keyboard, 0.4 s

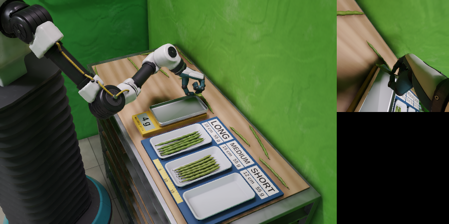R 112 892 1151, 15 93 -34, 92 0 40, 0, tips 18 36 106, 19 56 108, 6 44 68, -10 41 60, -22 41 55. Base. Camera 966, 0 65 76, 100 0 0

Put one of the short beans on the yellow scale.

> d12 f12 s54 k2 e4 l1
